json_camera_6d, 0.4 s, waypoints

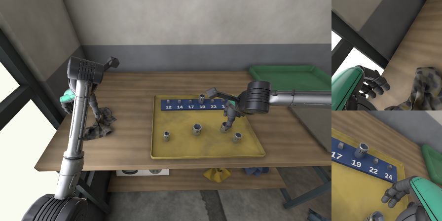R 232 35 561, -1 71 71, 31 -67 67, 48, tips 15 15 124, 24 78 125, 7 78 126, -10 40 66, -21 39 60. L -270 2 531, -1 71 70, 87 35 -35, 60, tips 15 -9 124, 21 -84 126, 4 -85 125, -12 -85 122, -28 -87 109. Base. Head -1 39. Camera 488, 0 -71 -70
{"right": {"position": [0.232, 0.035, 0.561], "rotation": [-0.949, -0.226, 0.219, 0.314, -0.669, 0.673], "gripper": 0.048, "thumb": [0.015, 0.015, 0.124], "index": [0.024, 0.078, 0.125], "middle": [0.007, 0.078, 0.126], "ring": [-0.010, 0.040, 0.066], "little": [-0.021, 0.039, 0.060]}, "left": {"position": [-0.270, 0.002, 0.531], "rotation": [0.492, -0.606, 0.626, 0.871, 0.350, -0.346], "gripper": 0.060, "thumb": [0.015, -0.009, 0.124], "index": [0.021, -0.084, 0.126], "middle": [0.004, -0.085, 0.125], "ring": [-0.012, -0.085, 0.122], "little": [-0.028, -0.087, 0.109]}, "base": [0.000, 0.000, 0.000], "head": [-0.011, 0.681]}

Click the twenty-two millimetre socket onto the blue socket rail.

{"right": {"position": [0.233, 0.063, 0.589], "rotation": [-0.949, -0.226, 0.219, 0.314, -0.669, 0.673], "gripper": 0.032, "thumb": [0.015, 0.022, 0.124], "index": [0.024, 0.069, 0.125], "middle": [0.007, 0.068, 0.126], "ring": [-0.010, 0.040, 0.066], "little": [-0.021, 0.039, 0.060]}, "left": {"position": [-0.269, 0.002, 0.531], "rotation": [0.492, -0.606, 0.626, 0.871, 0.350, -0.346], "gripper": 0.060, "thumb": [0.015, -0.009, 0.124], "index": [0.021, -0.085, 0.125], "middle": [0.004, -0.084, 0.126], "ring": [-0.012, -0.085, 0.121], "little": [-0.028, -0.087, 0.109]}, "base": [0.000, 0.000, 0.000], "head": [-0.012, 0.678]}
